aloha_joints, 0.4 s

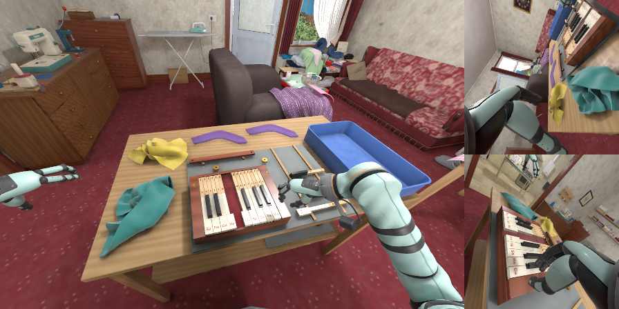R joints 10 42 13 137 100 -102 24, 386 -246 122, 8 13 -99, 71 68 15, 18, tips 13 25 104, 20 55 105, 5 55 105. L joints 8 72 17 129 93 -66 -4, 466 327 214, 49 10 -87, -58 78 -24, 81, tips 13 10 103, 18 -89 104, 3 -90 105. Torso joints 202. Base. Head -12 33. Camera 171 -18 547, 71 -17 -69, -20 -98 4
[0.136, 1.260, 0.298, 2.248, 1.620, -1.148, -0.062, 1.00, 0.013, 0.010, 0.103, 0.018, -0.089, 0.104, 0.003, -0.090, 0.105, 0.171, 0.738, 0.226, 2.391, 1.745, -1.788, 0.418, 0.22, 0.013, 0.025, 0.104, 0.020, 0.055, 0.105, 0.005, 0.055, 0.105, 0.202, 0.000, 0.000, 0.000, -0.209, 0.584]

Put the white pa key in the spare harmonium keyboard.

[0.138, 1.263, 0.299, 2.248, 1.622, -1.149, -0.060, 1.00, 0.013, 0.010, 0.103, 0.018, -0.089, 0.104, 0.003, -0.089, 0.105, 0.025, 0.777, 0.430, 2.374, 1.560, -1.816, 0.678, 0.25, 0.013, 0.023, 0.104, 0.020, 0.056, 0.105, 0.005, 0.055, 0.106, 0.201, 0.000, 0.000, 0.000, -0.207, 0.584]
